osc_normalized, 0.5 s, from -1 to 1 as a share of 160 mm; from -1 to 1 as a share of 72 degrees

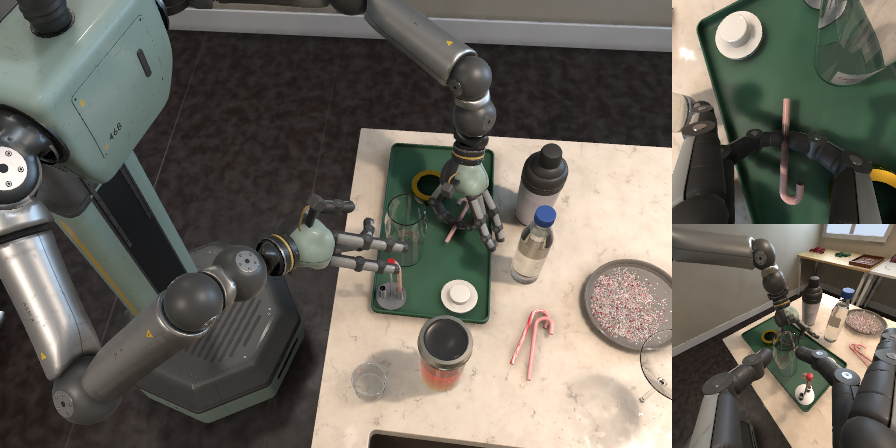R 569 -39 273, 37 83 -41, 92 -40 2, 25, tips 0 -22 145, 23 102 129, 0 21 146, -23 102 129. L 693 149 23, 9 -49 -87, -97 15 -18, 2, tips 0 12 129, 23 -86 142, 0 -8 131, -23 -84 142. Camera 823 -532 1160, -27 45 -85, 91 40 -7

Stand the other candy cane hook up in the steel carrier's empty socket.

[0.000, 0.002, 0.000, 0.000, 0.000, 0.000, 0.60, 0.000, 0.000, 0.000, 0.000, 0.000, 0.000, 0.000, 0.000, 0.000, 0.000, 0.000, 0.000, -0.023, -0.033, 0.511, -0.053, -0.194, -0.409, 1.00, 0.000, 0.000, 0.000, 0.000, 0.000, 0.000, 0.000, 0.000, 0.000, 0.000, 0.000, 0.000]
